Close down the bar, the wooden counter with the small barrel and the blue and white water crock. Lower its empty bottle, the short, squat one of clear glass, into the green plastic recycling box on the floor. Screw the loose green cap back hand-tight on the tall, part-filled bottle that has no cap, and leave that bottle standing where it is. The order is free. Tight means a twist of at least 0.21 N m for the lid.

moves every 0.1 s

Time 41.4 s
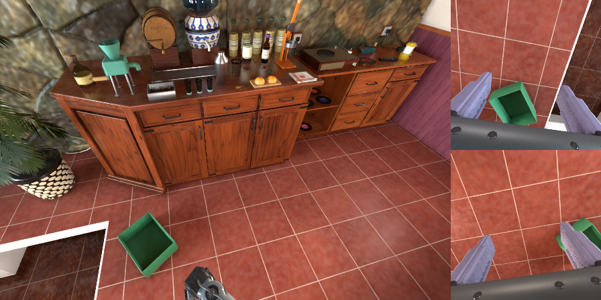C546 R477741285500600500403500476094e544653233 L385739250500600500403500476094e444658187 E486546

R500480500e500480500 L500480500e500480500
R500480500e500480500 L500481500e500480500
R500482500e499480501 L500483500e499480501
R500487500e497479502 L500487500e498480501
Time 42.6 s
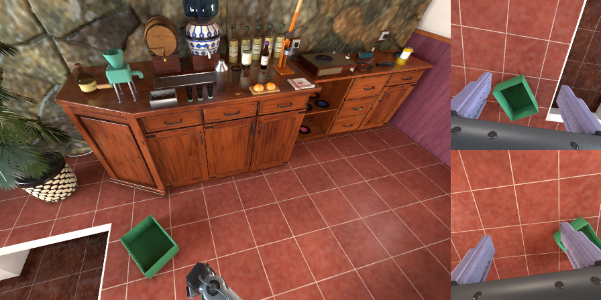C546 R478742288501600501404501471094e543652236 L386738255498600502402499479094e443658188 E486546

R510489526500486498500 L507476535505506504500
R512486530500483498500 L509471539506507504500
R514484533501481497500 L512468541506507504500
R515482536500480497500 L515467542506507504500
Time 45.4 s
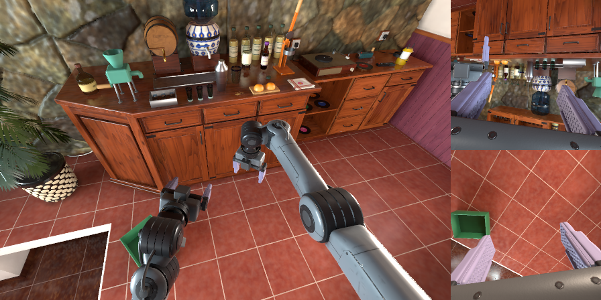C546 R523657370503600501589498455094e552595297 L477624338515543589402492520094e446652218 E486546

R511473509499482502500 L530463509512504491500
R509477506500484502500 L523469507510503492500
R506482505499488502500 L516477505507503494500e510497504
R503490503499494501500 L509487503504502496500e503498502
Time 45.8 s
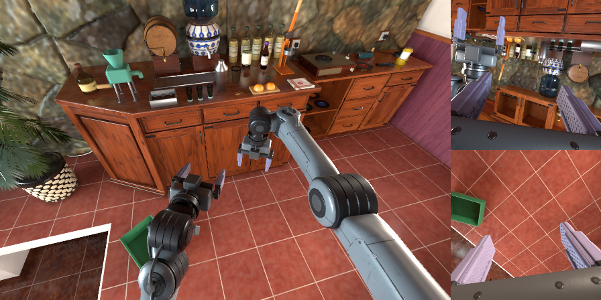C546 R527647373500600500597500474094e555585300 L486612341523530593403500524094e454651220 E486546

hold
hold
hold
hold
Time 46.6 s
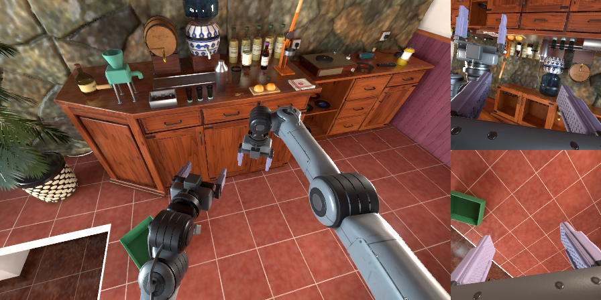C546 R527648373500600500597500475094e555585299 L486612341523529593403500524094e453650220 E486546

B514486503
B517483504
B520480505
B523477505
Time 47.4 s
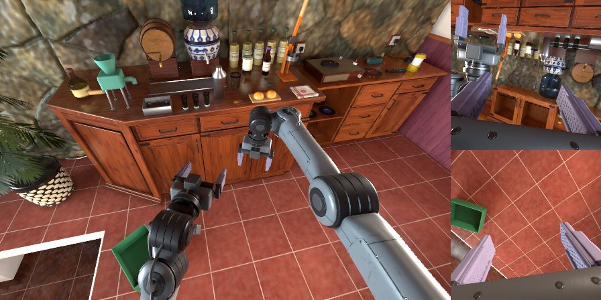C546 R527648373500600500597500475094e554585298 L486612341523529593403500524094e453650218 E486546

B535464508
B538462508
B540460509
B542458509
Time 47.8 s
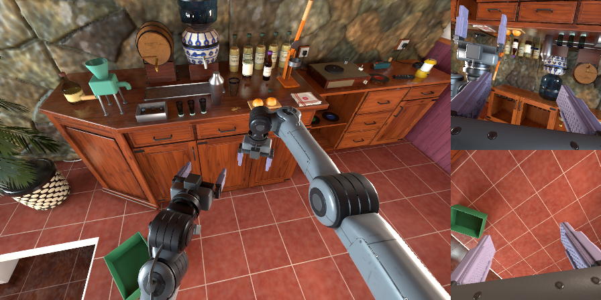C546 R527648373500600500597500475094e554585297 L486612341523529593403500524094e452651218 E486546

B544456510
B546455510
B547453510
B549452511
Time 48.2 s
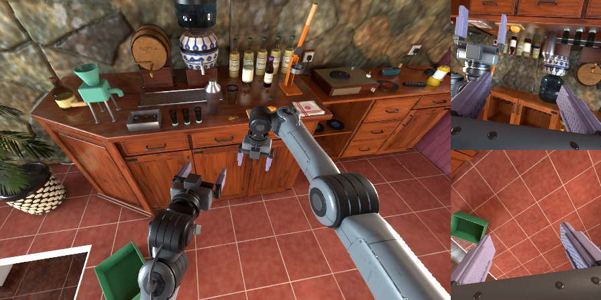C546 R527648373500600500597500475094e553585297 L486612341523529593403500524094e452651217 E486546

B550451511
B550450511
B551449511
B552448511
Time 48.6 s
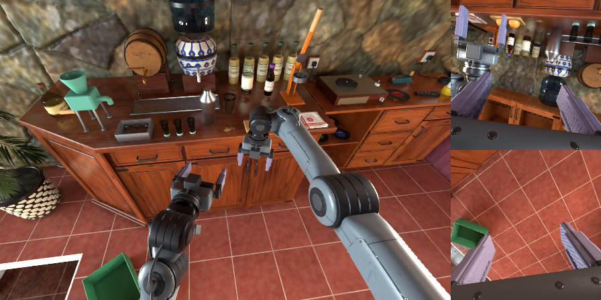C546 R527648373500600500597500475094e553584296 L486612341523529593403500524094e452650217 E486546

B553448511
B552448512
B552448512
B552448511
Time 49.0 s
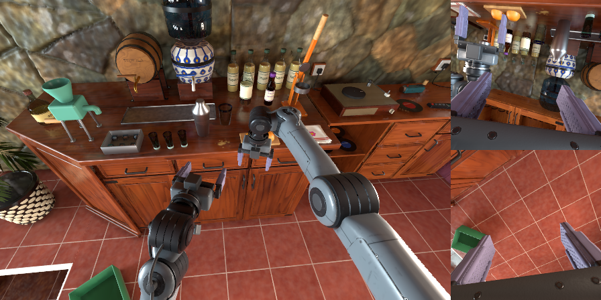C546 R527648373500600500597500475094e553585296 L486612341523529593403500524094e452651217 E486546

B552448511
B552448512
B551449511
B550451511
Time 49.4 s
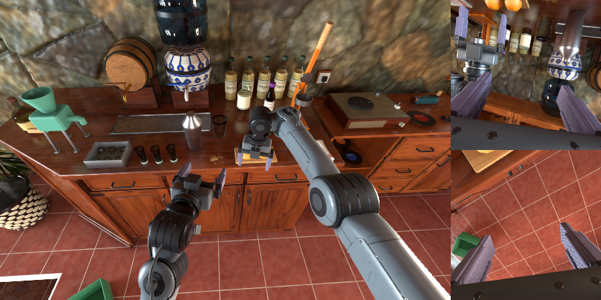C546 R527647373500600500597500475094e553585296 L486612341523529593403500524094e452651217 E486546

B549452511
B547453510
B545454510
B544456510
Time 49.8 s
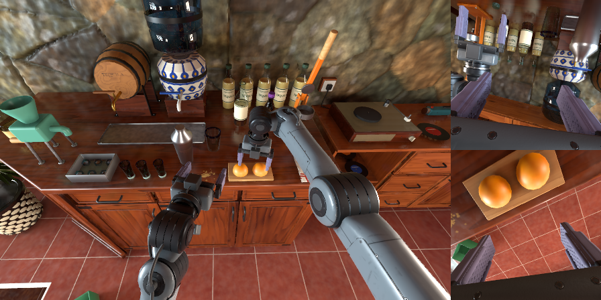C546 R527648373500600500597500475094e553585297 L486612341523529593403500524094e452651218 E486546

B543458509
B541460508
B538462508
L500500499 B536464508
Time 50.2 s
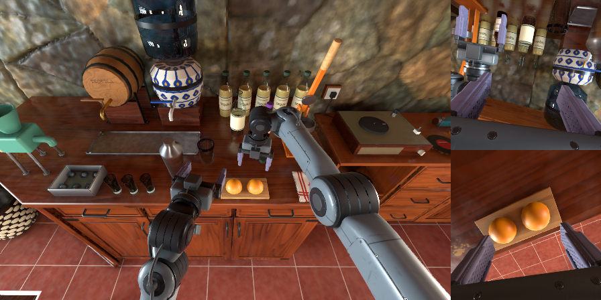C546 R527647373500600500597500475094e554585297 L486612341523529593403500524094e452651218 E486546

B533466508
B531468507
B529471506
B526474506
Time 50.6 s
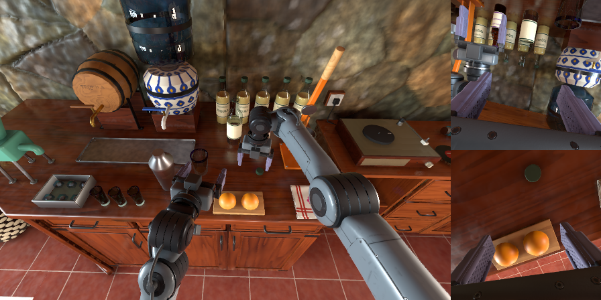C546 R527647373500600500597500475094e555585300 L486611341523529593403500524094e454651220 E486546

B523477505
B520480504
B517483504
B514486504
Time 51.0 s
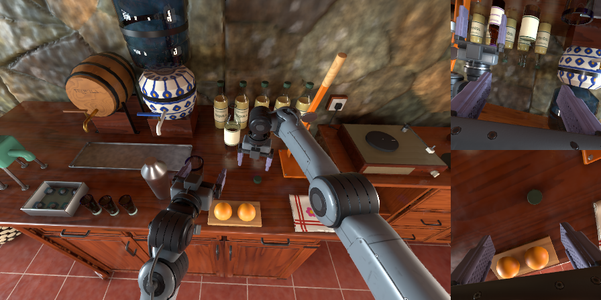C546 R527647373500600500597500475094e554585299 L486611341523529593403500524094e453651219 E486546

B511488503
B508492501
B505495501
hold
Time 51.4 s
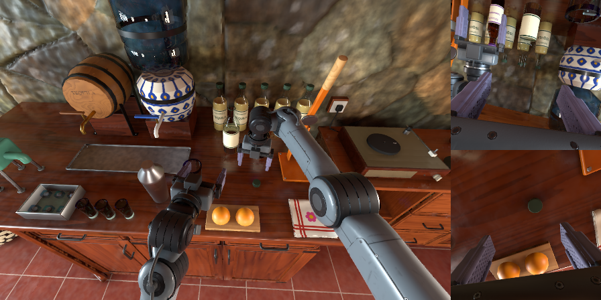C546 R527647373500600500597500475094e555585300 L486611341523529593403500524094e454651220 E486546

hold
hold
R506509501500500500485
R511518502500500500472
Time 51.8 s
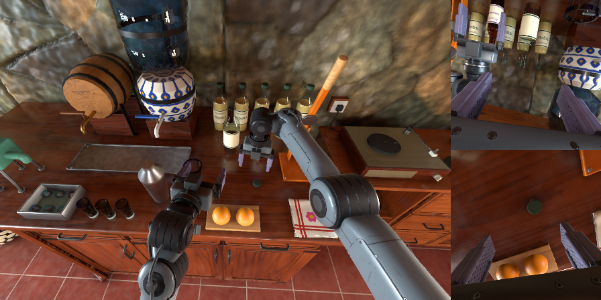C546 R528649373500600500597500475094e556586300 L486611341523529593403500524094e454651220 E486546

R513522501
R511519502500500500464
R510516502
R507512502501500500500
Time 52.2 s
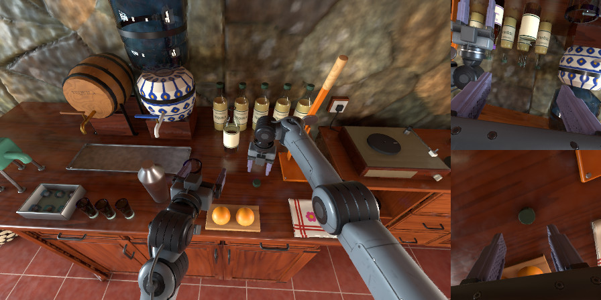C546 R533658374500600500597500475058e558591299 L486611341523529593403500524094e454651220 E486546

R504507501
hold
hold
hold
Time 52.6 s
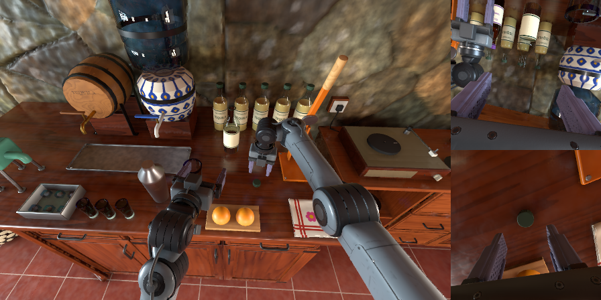C546 R534659374500600500597500475058e559593299 L486611341523529593403500524094e454651220 E486546

R500512500
R499525500499500500496
R500531499
R499529501500500501492
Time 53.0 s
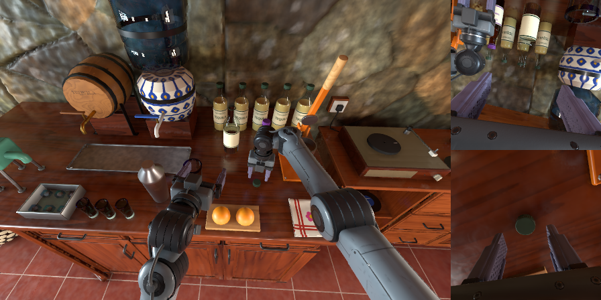C546 R534668374500600499597499475058e558596298 L486612341523529593403500524094e454650220 E486546

R500526501
R500521500501500500491
R500517500
R500513501
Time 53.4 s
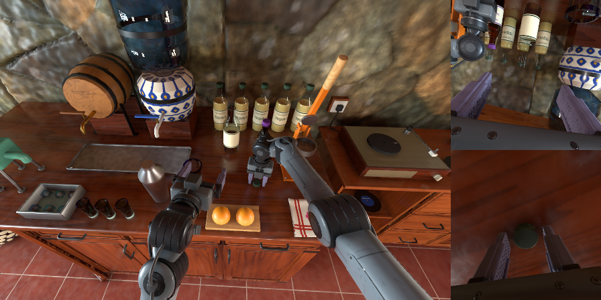C546 R534678374500600499597500475048e558600297 L486612341523529593403500524094e454650220 E486546

R500507501
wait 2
R500500500500500500460
R500500500500500500460
R500500500500500500460
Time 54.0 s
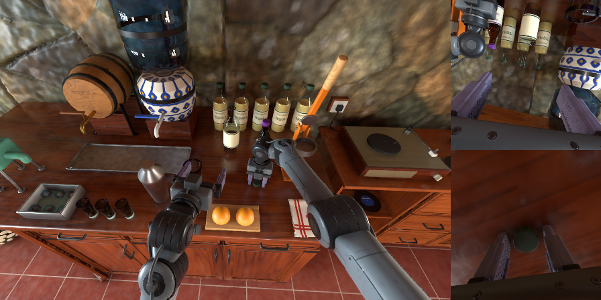C546 R534680374500600500597500475048e558601296 L486611341523529593403500524094e454650220 E486546

hold
hold
R500500500500500500462
hold
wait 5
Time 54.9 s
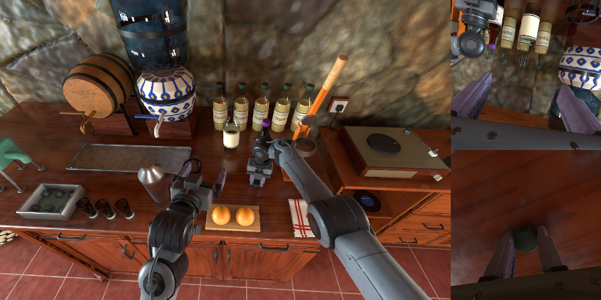C546 R534680374500600500597500475032e558601296 L486611341523529593403500524094e454650220 E486546

R500490501 L504502502500501500500
R499479502 L508505504500502500500
R499468505 L512506505500502500500
R498461505 L514508506500503500500e497499504
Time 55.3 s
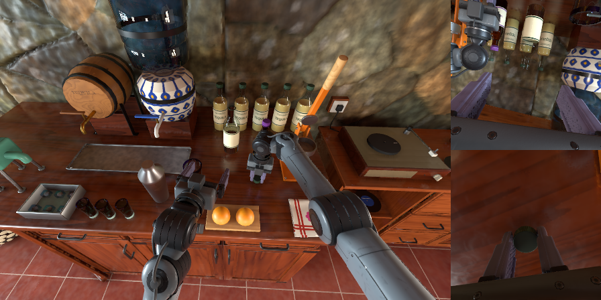C546 R533671375500600500597500475032e558597298 L489613342525529592404500526094e455650221 E486546

R496456506500498500500e498478506 L516509507500504500500e491498507
R494453507500495500500e496481504 L517511508500504500500e496497506
R494452507499495500500e495478504 L518510508500504500500
R495452507499496500500e494476504 L519511508500504500500
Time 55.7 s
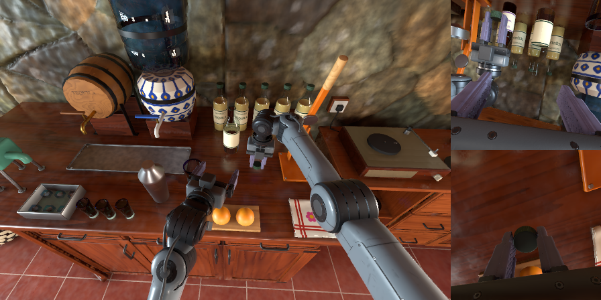C546 R531654378500600500598501479032e557588300 L496617345530529591405500531094e454649223 E486546

R494452507500495499500e494479502 L518510508500504500500
R494453506500495499500e495477501 L516509507500504500500
R495455504500496500500 L515508506500503500500e497497507
R497457503500496500500 L514508506500503500500e490497510
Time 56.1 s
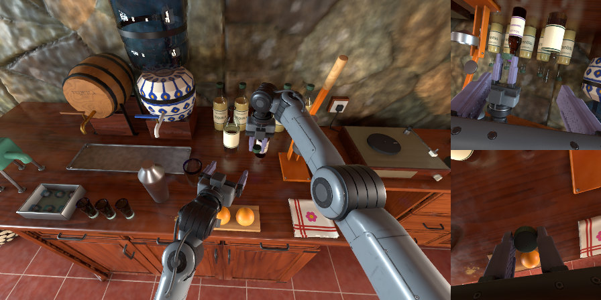C546 R529630381500600500599500486032e554577301 L504622349536529589407500537094e455648225 E486546

R497462503500496500500 L511507505499503500500e493497508
R497467502500496500500 L511506504500503500500e500497505
R497471501500497500500 L510506504500502500500
R498475501500498500500e497492500 L509506504500502500500
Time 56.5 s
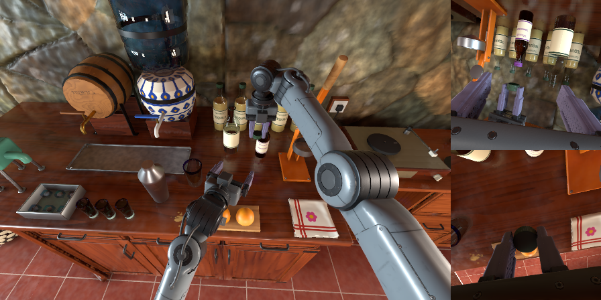C546 R528615382500600500600500492032e553568300 L509625351539529587409500541094e454647228 E486546

R499480501500498500500e496498499 L507504503500502500500
R499486500e497497499 L506503502
R499492500e499497500
Re499500500 L501500501
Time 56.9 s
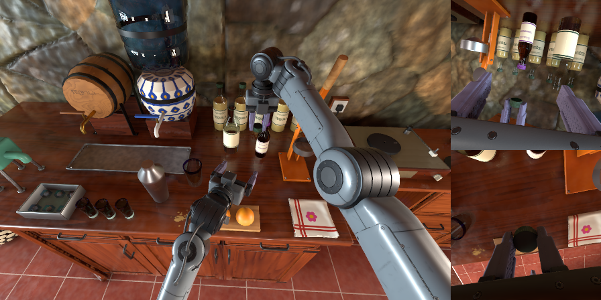C546 R527608382500600500600500494032e552566300 L512626352540529587409500542094e455646229 E486546

hold
hold
B501500500
B508500501
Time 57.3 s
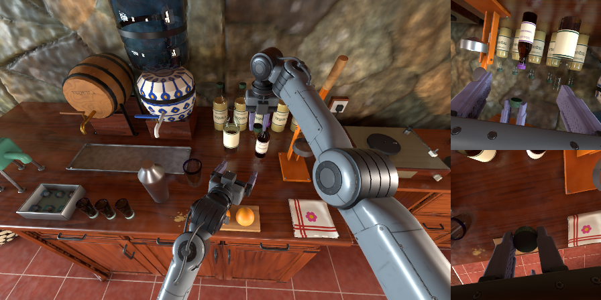C546 R527608382500600500600500494032e552567300 L512627352540529587409500542094e455646229 E486546

B522500503
R500498502 L499499502 B537500506
B548501508
B555501508
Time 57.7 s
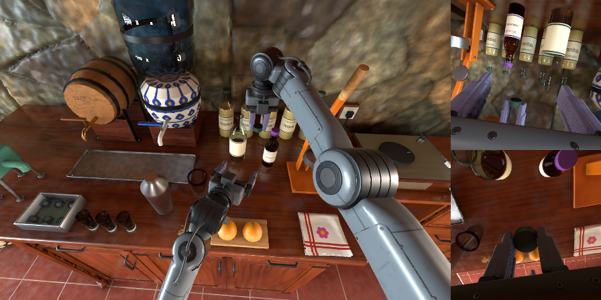C546 R527608382500600500600500494032e553567297 L512627352540529587409500542094e455646226 E486546

B556501508
B553500508
B546500507
R500501499 B534501505
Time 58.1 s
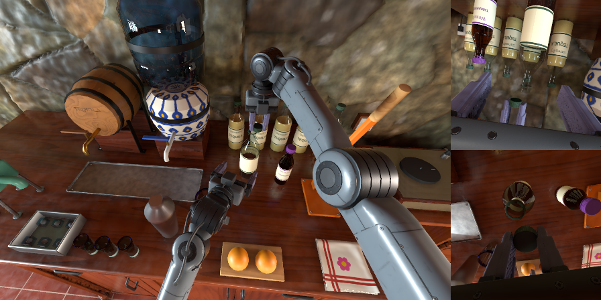C546 R527608382500600500600500494032e553567298 L512626352540529587409500542094e455646227 E486546

B520501503
hold
hold
hold
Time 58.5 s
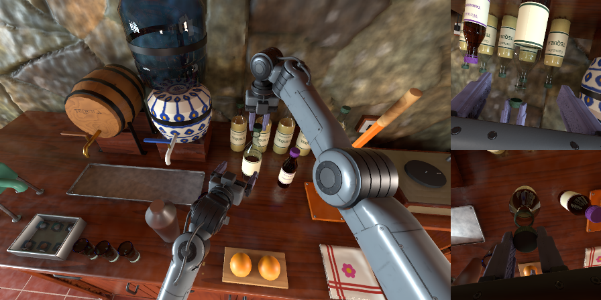C546 R527608382500600500600500494032e552567300 L512627352541530587409500542094e454646229 E486546

hold
hold
hold
hold
L505503512
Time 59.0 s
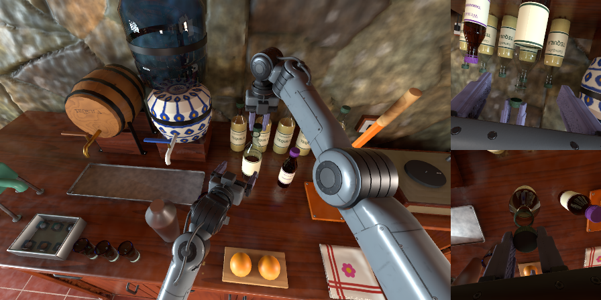C546 R527608382500600500600500494032e552567300 L512627352540529587409500542094e455646229 E486546

L511507525
L517509535e504481528
L519511539e500475535
L517513540e499470536
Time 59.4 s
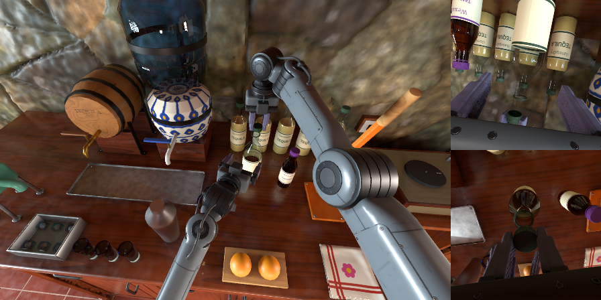C546 R527608382500600500600500494032e552567300 L518630366540529587409500542094e456638240 E486546

L517515537e505468533
L516515533e508467529
L514515529e512467526
L510514525e517469521
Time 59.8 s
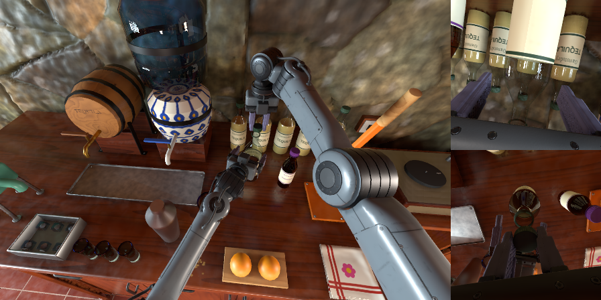C546 R527608382500600500600500494032e552567300 L525637381540529587409500542094e460624254 E486546

L510513520
L510511515
L506507511e512471513
L501503506e504482509
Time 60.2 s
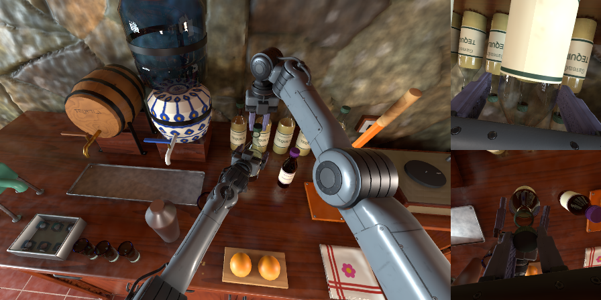C546 R527608382500600500600500494032e552567300 L529642388541529587409500542094e467611260 E486546

Le501494503
hold
L501500500500501500460
L500500501500500500460
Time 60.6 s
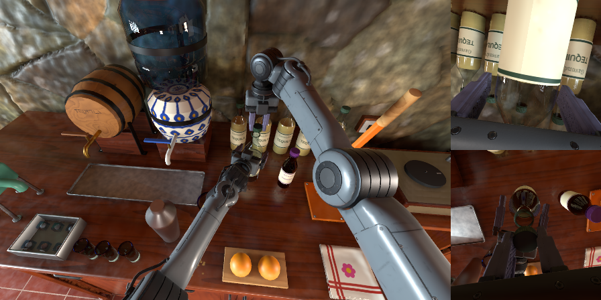C546 R527608382500600500600500494032e552567300 L529642389541529586410500543094e468609261 E486546

L500499500500500500460
hold
hold
L500500500500500500460
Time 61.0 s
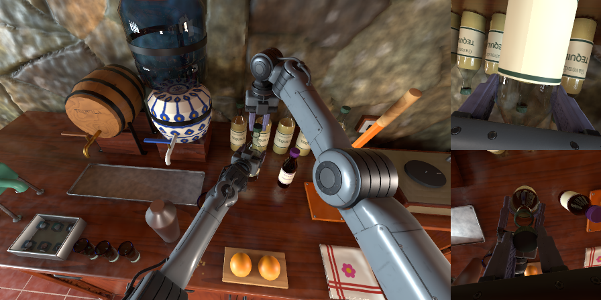C546 R527608382500600500600500494032e552567300 L529642389541529586410500543074e468609261 E486546

L500500501500500500490
L500500501500500500490
L500500500500500500490
hold
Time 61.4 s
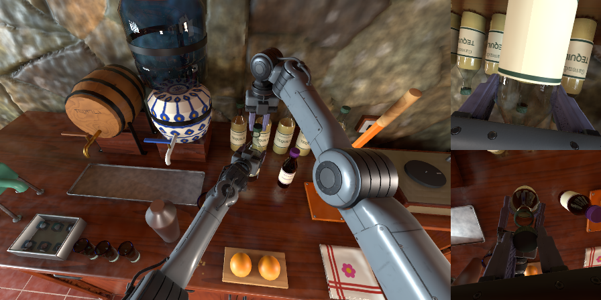C546 R527608382500600500600500494032e552567300 L529642389541530586410500543074e468609261 E486546

hold
hold
hold
hold
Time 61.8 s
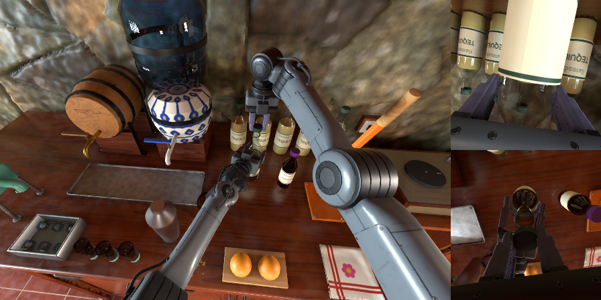C546 R527608382500600500600500494032e552567300 L529642389541529586410500543074e468609261 E486546

R500500501
R500502503
R500503505
R500503505
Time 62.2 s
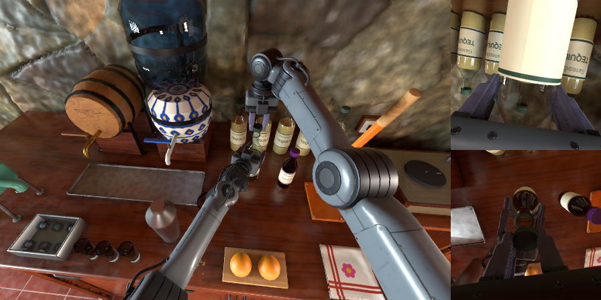C546 R527609383500600500600500494032e552567300 L529642389541529586410500543074e468609261 E486546

R500502504
R500502504
R500503504
R500504504
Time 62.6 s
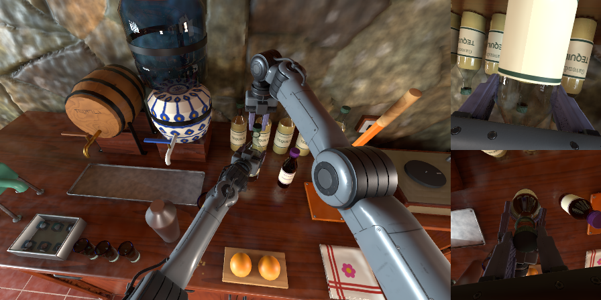C546 R527611385500600500600500494032e551566300 L529642389541529586410500543074e468609261 E486546

R500505503
R500505501e500506500
R500505500e500511501
R500505500e498512500 Le501499500
